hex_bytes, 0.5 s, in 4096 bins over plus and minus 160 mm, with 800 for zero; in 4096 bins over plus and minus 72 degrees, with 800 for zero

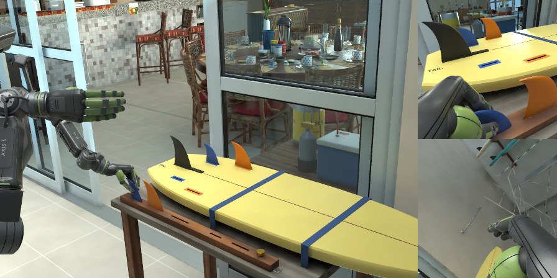R -257 275 1126, 77 13 62, 64 -11 -76, 96, tips 15 -12 123, 21 106 124, 4 106 125, -13 107 122, -28 104 102. L -337 815 1749, 48 82 -33, -76 19 -63, 3, tips 15 -34 125, 21 -52 126, 4 -53 125, -13 -50 122, -28 -55 109. Base. Camera 1630, -2 33 94, 100 5 0

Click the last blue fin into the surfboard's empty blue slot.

8017FE8048008008000008008008008008008008008008008008008008008008008FD7A669A7ED801804FFF80B78A7CA7FC82B7F7800814800800800800800800800800800800
